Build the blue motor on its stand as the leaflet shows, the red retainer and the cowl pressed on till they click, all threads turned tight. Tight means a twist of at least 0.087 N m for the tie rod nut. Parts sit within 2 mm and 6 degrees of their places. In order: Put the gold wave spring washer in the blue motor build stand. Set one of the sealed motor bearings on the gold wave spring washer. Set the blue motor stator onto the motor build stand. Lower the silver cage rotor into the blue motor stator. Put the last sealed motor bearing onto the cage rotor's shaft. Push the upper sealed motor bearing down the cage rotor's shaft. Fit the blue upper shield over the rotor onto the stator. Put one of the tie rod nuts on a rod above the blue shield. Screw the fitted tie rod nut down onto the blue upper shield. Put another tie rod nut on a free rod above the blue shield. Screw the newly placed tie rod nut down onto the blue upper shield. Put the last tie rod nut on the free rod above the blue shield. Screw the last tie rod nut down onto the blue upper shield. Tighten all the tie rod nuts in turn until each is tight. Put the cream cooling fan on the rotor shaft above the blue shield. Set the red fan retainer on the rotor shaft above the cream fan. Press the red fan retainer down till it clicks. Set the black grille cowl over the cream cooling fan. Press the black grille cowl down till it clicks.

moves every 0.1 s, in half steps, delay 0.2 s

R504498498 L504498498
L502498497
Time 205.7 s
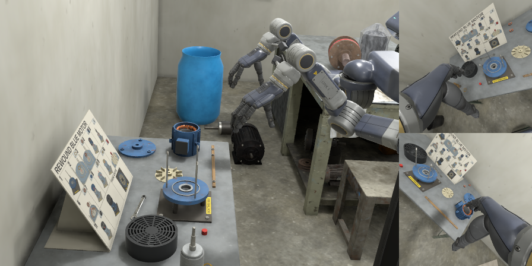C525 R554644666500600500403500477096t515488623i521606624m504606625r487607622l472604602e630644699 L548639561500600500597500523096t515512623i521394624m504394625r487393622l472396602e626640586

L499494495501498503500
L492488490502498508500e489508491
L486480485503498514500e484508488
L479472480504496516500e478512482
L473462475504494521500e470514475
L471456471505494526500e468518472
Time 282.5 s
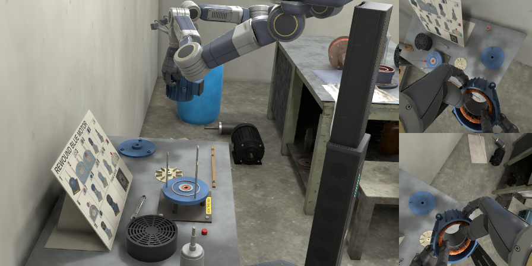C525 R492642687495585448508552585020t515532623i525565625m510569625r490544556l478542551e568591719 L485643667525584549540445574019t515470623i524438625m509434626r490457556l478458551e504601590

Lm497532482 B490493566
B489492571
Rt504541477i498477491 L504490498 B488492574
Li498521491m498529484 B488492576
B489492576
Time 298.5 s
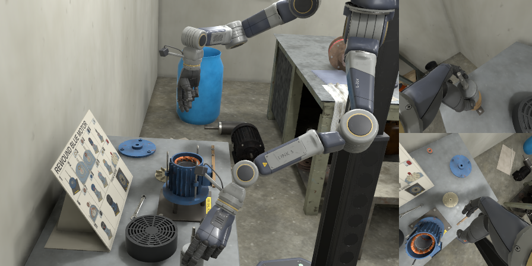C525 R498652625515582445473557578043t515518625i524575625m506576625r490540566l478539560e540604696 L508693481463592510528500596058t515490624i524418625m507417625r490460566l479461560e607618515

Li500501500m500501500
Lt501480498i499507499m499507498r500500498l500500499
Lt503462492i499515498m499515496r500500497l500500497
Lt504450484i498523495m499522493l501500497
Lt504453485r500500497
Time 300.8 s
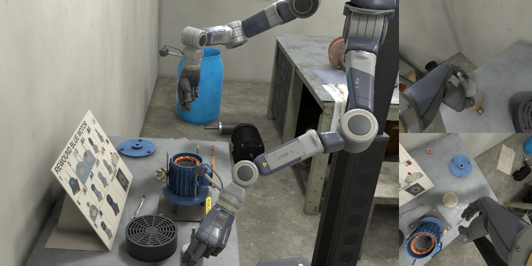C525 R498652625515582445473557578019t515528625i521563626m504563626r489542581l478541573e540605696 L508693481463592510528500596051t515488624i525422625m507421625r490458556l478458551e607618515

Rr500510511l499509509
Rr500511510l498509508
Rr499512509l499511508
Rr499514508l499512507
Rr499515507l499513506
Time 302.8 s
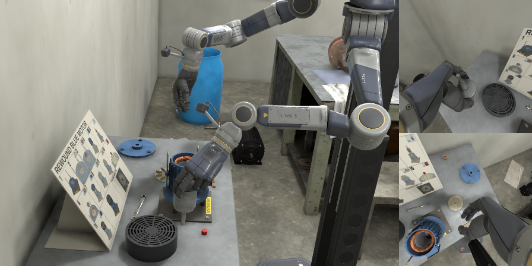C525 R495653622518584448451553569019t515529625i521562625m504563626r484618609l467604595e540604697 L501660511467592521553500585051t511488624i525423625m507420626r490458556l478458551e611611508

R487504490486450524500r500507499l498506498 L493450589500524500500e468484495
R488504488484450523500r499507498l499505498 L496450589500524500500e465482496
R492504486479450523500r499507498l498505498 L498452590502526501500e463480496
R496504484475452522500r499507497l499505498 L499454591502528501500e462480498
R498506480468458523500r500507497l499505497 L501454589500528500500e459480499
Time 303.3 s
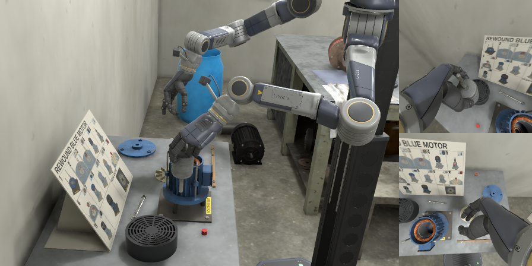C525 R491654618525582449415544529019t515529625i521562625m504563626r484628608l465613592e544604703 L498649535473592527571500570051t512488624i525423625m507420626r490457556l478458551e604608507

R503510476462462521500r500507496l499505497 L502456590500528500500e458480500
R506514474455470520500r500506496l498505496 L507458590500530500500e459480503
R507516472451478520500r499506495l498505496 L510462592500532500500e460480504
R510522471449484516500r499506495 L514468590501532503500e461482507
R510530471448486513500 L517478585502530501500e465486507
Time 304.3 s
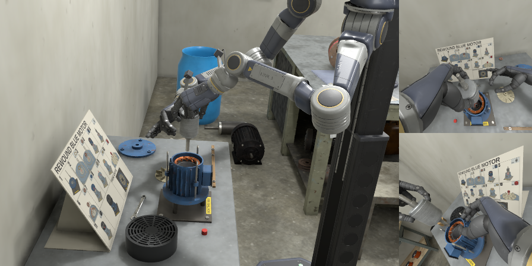C525 R492665601536531412407505464019t515529625i521562625m504563626r482645598l462624585e566629692 L501642579490592537596500528051t512488624i525422625m507420626r490457556l478458551e588603510

R505502496493502500500l499502497 L505504499e502502501
Rl499503496 Le498498499
Lt509451483
hold
hold
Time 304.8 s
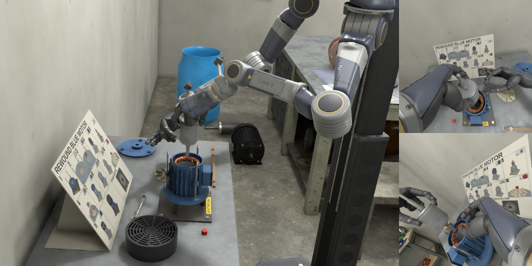C525 R492668598535521409407500464019t515529625i521562625m504563626r482645598l462623586e565631684 L501647578489592537596500528051t512488624i525422625m507420626r490457556l478458551e589606511

L503490499
hold
hold
R506496501
hold
R505496503
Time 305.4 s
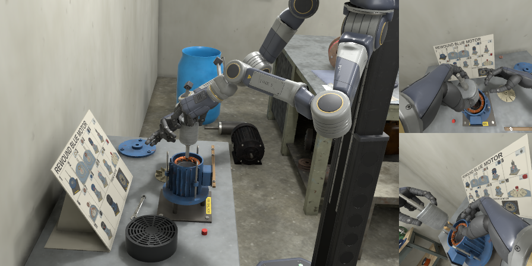C525 R492668598535521409407500464019t515529625i521562625m504563626r482645598l462624585e565631684 L501647578489592537596500528051t513488624i525422625m507420626r490457556l478458551e589606511

hold
hold
L503508502
L503528502498500499500e499510509
L503542502e500514512
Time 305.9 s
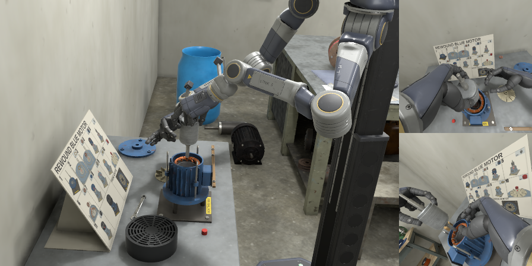C525 R492668598535521409407500464019t515529625i521562625m504563626r482645598l462624585e565631684 L501647578489592537596500528051t513488624i525422625m507420626r490457556l478458551e589606511

L503544502e502516513
L503546502498500499500e502516513
L504544500e502516513
L504534500e503512511
L504522500e500508507
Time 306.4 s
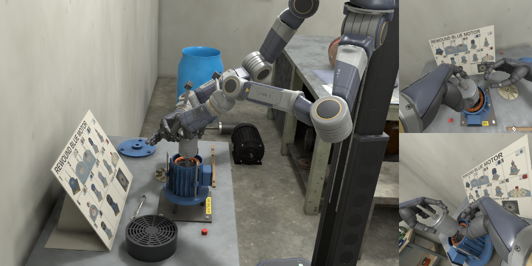C525 R492668598535521409407500464019t515529625i521562625m504563626r482645598l462624584e565631684 L501660579491593536596499528051t513488624i525422625m507420626r490457556l478458551e590611514

L504506500e498502503
Le496498500
hold
Rl500500499
hold
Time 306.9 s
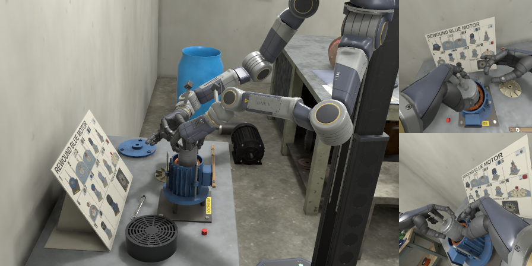C525 R492668598535521409407500464019t515529625i521562625m504563626r482645598l462624584e565631684 L501668579491593536596499528051t513488624i525422625m507420626r490457556l478458551e592614516

hold
Rl499502497 L503490499
L503496499499500502500
L504500500
L506500501
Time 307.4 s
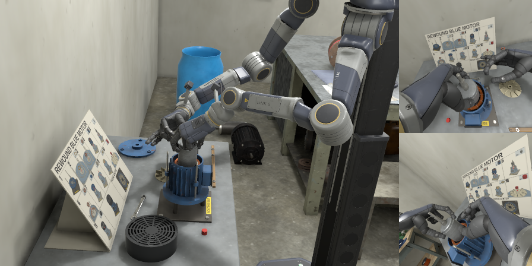C525 R492668598535521409407500464019t515529625i521562625m504563626r482645598l462622587e565631684 L501668579491593536596499528051t513488624i525422625m507420626r490457556l478458551e592614516

L504498500
L503500499
L503500499
L504500500e493496500
L504498500e493496500
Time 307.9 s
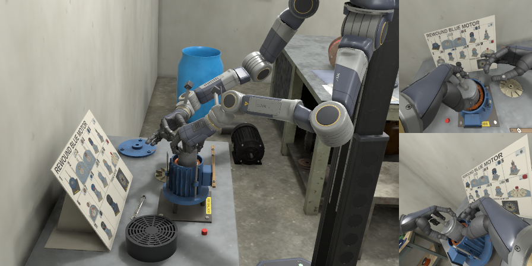C525 R492668598535521409407500464019t515529625i521562625m504563626r482645598l462623586e565631684 L501671579490593536596499528051t513488624i525422625m507420626r490457556l478458551e592615517

L504498500e493498503
L503500499e495500504
L504500500e495500504
L504500500e493500503
L504500500e495500501
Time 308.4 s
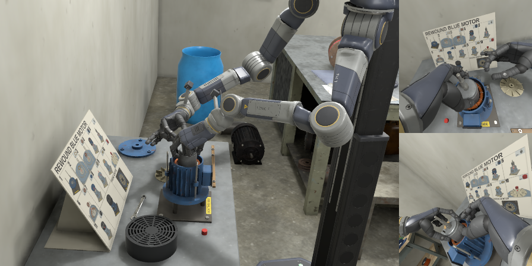C525 R492668598535521409407500464019t515529625i521562625m504563626r482645598l462623586e565631684 L501673579490593536596499528051t513488624i525422625m507420626r490457556l478458551e593616518

L504500500e493500503
L504500500e493498503
L503498499e493498503
Le493498500
hold
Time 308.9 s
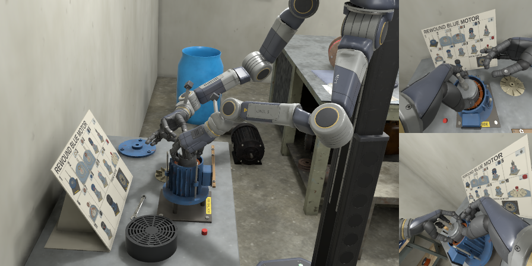C525 R492668598535521409407500464019t515529625i521562625m504563626r482645598l462623586e565631684 L501676579490593536596499528051t513488624i525422625m507420626r490457556l478458551e593617519

L504488500
hold
hold
hold
R512496479
R521494457
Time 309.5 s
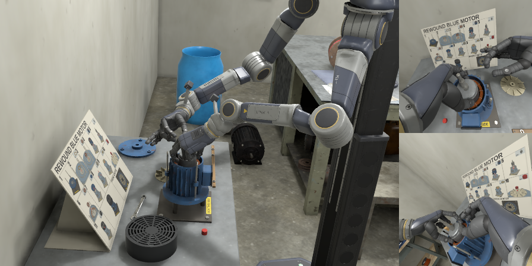C525 R492668598535521409407500464019t515529625i521562625m504563626r482645598l462623585e565631684 L501677579490593536596499528051t513488624i525422625m507420626r490457556l478458551e593617519

R529494440
R531494432
R527496444
R518498462
R512498479
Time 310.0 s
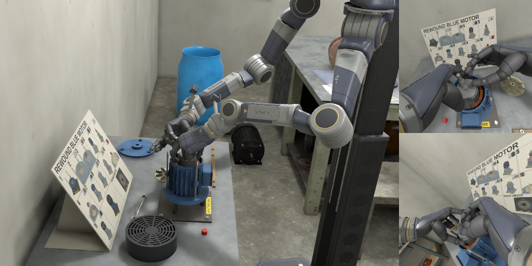C525 R498667584535521409407500464019t515529625i521562625m504563626r482645598l462624585e567633680 L501677579490593536596499528051t513488624i525422625m507420626r490457556l478458551e593617519

R511496490
R511496493 Lt506451483
hold
hold
R510498494t500500499
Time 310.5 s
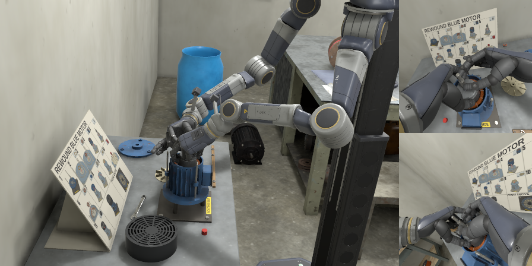C525 R499667580534521408406500465018t515529625i521562625m504561625r482645598l462624585e567633678 L501677578490593536596499529051t514488624i524422625m507421626r490457556l478458551e593617519

Rt501501498
Rt501503497 Lt505451483
R512498491t501503498
R516498489t501506498
R516498489t501508499
Rt501509499
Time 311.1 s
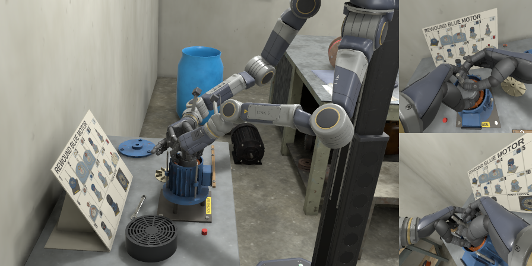C525 R499667580533521408406500466017t515530622i521562625m504561625r482645598l462624585e567633678 L501677578490593536596499529051t514488624i524422625m507421626r490457556l478458551e593617519

Rt501509500
Rt502507500
R508498491500496500500t502504501
R506498494t499501501i500493500m500492499
Rt495502500i499481492m501483489
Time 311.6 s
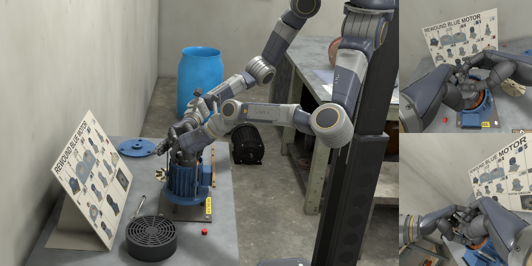C525 R500667579534521408406500465011t516534623i521562625m504560624r482645598l461624584e568634677 L501677579490593536596499529051t513488624i524422626m507420626r490457556l478458551e593617519

Rt497522493m501483489
Rt497523493i499488494m501483489
Ri499485491m501484488
Ri499483490
Rt501522492
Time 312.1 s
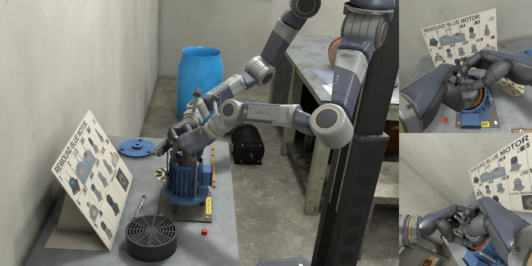C525 R500667578535521409407500465002t512534625i520550622m504552620r482645598l461624584e567633677 L501677579490593536596499528051t513488624i525423626m507421626r490457556l478458551e593617519

Rt503523492
Rt504523492m502485489
hold
hold
hold
Lt507451483
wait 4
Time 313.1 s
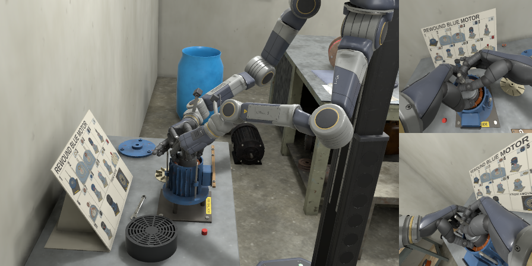C525 R500667578534521409406500465001t513533625i520548621m504551619r482645598l461624584e567633677 L501677579490593536596499528051t514488624i525423626m507421626r490457556l478458551e593617519

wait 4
Rt504517495i500493496m501492496
Rt507526490i499490493m501485488
Rt507526490
hold
Rt504525491i494490493
hold
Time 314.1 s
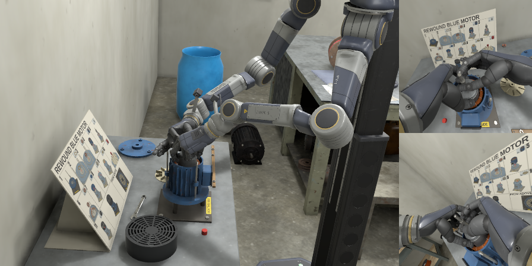C525 R500667578535521409406500465000t515534625i526548620m505551619r482645598l461624584e568633677 L501677579490593536596500528052t514488625i525423626m507421625r490457556l478458551e593617519

Rt502525490
hold
hold
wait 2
R505494503 L503498502t502473495i498513498m499513497
R505492503 Lt500499500i500501500m500501500
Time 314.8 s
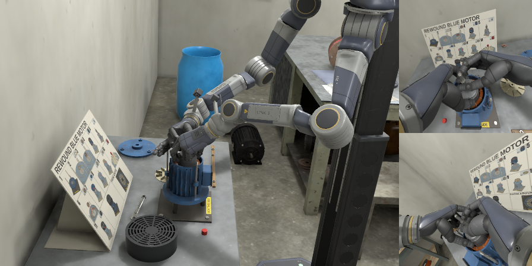C525 R500667578535521409406500465000t514535625i522548620m505551618r482645598l461624584e568633677 L501677579489593536596500529052t514488625i525423626m507421625r490457556l478458551e593618519

R505488503 L504496500t500501500i500498500m500498500
R504486505 Lt500502500i501497500m500497500
Lt500502500i500496500m500496500
Rt506520492 Lt500506499i500492500m500492500r500501502l500501501
R495494513t505519492 Li499492500m500492500r500500504l501503503
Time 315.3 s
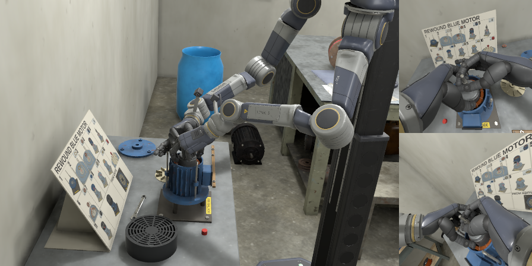C525 R501666577536521409407500464000t513540623i522546618m505550618r482645598l461624584e568633677 L501676579489593536596500528057t514493625i524421626m507420626r490457556l478458551e593617519

Rm500487489 Lt500502500i500495500m500496500r500501505l500501504
Lt501498501i500499500r500503505l500501503
Lm499500500r500503504l501501506
R502498504500500500500 L502498504r500502503
Lt500499500r500500502
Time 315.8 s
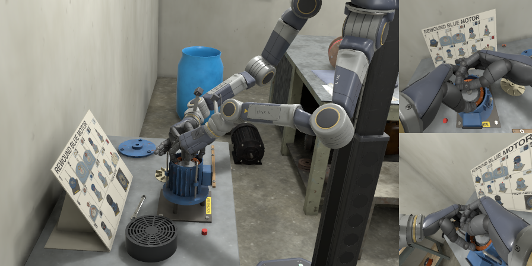C525 R501666577536521409407500463000t514540623i522546618m505548617r482645598l461624584e567633677 L501677579490593536596500528069t514497624i524412626m507413625r490458561l478460554e593617519

Lr500500502
Rm500487489
Lt500499500r500500501
Rm499486488
L504484498
L505466491
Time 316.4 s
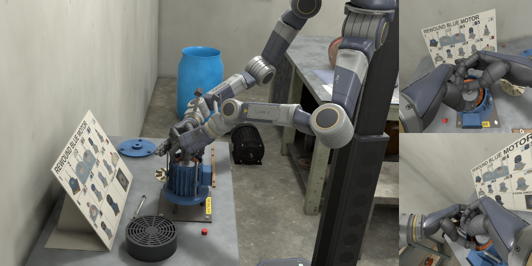C525 R502666577536521409407500463000t515540623i522546618m505547616r482645598l461624584e567633677 L501677579490593536596500528066t515494625i524413626m506413626r490460565l479461559e593617519

Rm499487488 L508448479
L511432469e508464463
L515432463e510458460
L515442463e513462463
L510462476e510474476
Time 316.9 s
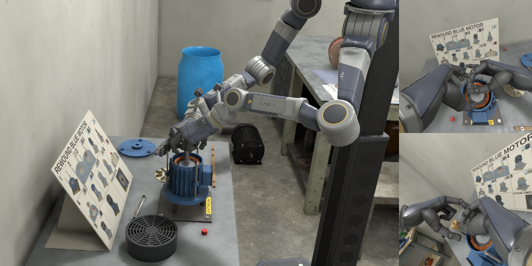C525 R502666576536521409407500463000t515540623i522546618m505545615r482645598l461624584e567633677 L503664573490593536596500528066t515494625i524413626m506413626r490460565l479461559e595612513

L504484493
L502496504
hold
hold
L502498504
